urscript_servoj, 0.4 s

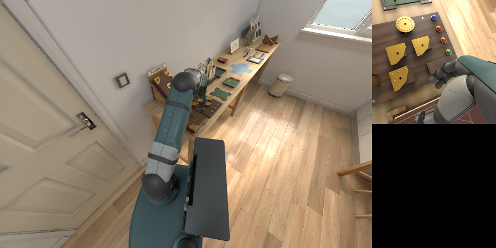R joints 101 48 76 46 80, -28 -634 113, 58 -15 -80, -82 -8 -57, 58, tips 15 10 125, 24 84 125, 6 83 125. Torso joints 679. Base. Head -82 52. Camera -50 99 774, 9 -61 -79, -99 -14 0
servoj([1.7643, 0.8394, 1.3290, 0.8069, 1.4005])
rq_move(100)
set_thumb([0.015, 0.010, 0.125])
set_index([0.024, 0.084, 0.125])
set_middle([0.006, 0.083, 0.125])
set_torso([0.679])
set_base([0.000, 0.000, 0.0000])
set_head([-1.4302, 0.9064])

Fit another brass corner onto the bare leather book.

servoj([1.8167, 0.9213, 1.2175, 0.5188, 0.7899])
rq_move(96)
set_thumb([0.015, 0.009, 0.125])
set_base([0.000, 0.000, -0.0005])
set_head([-1.4276, 0.9055])
